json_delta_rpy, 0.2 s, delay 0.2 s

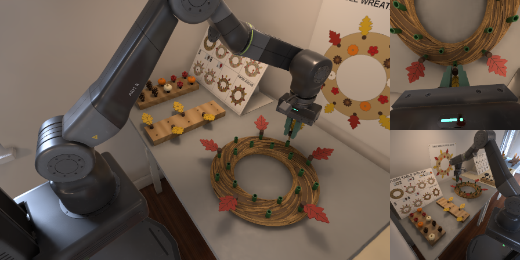R 645 -268 94, 0 -1 -100, -11 99 -1, 13. Base. Camera 72 -503 618, 46 58 -67, 77 -64 -3

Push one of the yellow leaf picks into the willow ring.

{"arm": {"position": {"x": -0.6, "y": 1.0, "z": -4.0}, "grip": 0.09}}
